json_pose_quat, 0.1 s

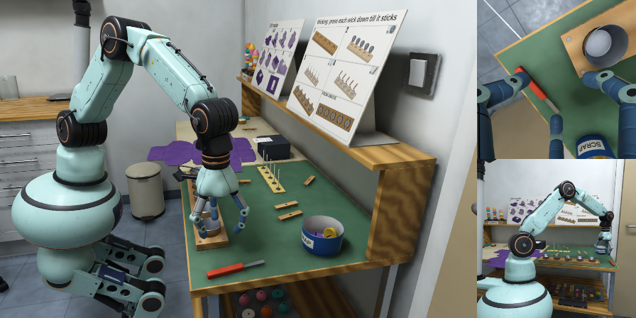R 331 -452 92, 0 -1 -100, 84 54 -1, 70, tips 0 -43 146, 37 21 147, -37 21 146. Base. Camera 249 -1063 503, 19 91 -38, 98 -21 -1
{"arm": {"position": [0.331, -0.452, 0.092], "rotation": [0.002, 0.478, 0.878, -0.006], "gripper": 0.070, "thumb": [0.000, -0.043, 0.146], "index": [0.037, 0.021, 0.147], "middle": [-0.037, 0.021, 0.146]}, "base": [0.000, 0.000, 0.000]}

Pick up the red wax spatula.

{"arm": {"position": [0.332, -0.469, 0.078], "rotation": [0.007, 0.326, 0.945, -0.006], "gripper": 0.071, "thumb": [0.000, -0.044, 0.146], "index": [0.038, 0.022, 0.147]}}
